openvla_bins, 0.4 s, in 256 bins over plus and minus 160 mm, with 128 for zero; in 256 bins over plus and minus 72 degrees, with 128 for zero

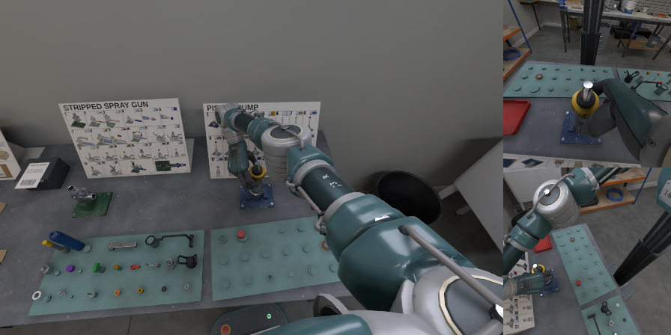R 15 30 757, 50 58 64, -21 80 -56, 52, tips 16 13 124, 23 80 125, 6 80 125, -10 40 66, -21 39 60. Base. Head -15 55. Camera 783, 0 -57 -82

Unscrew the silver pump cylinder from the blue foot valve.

129 128 130 128 160 174 138 128 128 128 128 128 128 128 128 128 128 128 128 128 128 128 128 128 128 128 128
